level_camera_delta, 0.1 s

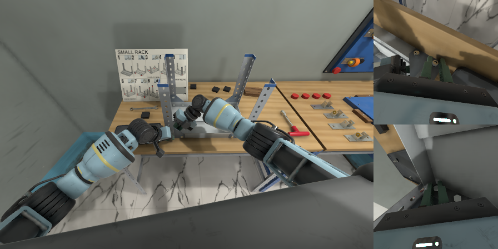R -74 553 432, -68 69 -24, 71 70 0, 12. L -84 554 396, 37 82 43, -91 41 1, 18. Base. Head -10 49. Camera 576, 0 75 66, 100 0 0

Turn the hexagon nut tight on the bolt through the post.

R499501499500500500488 L503501500500500538500 B500500500 E499500
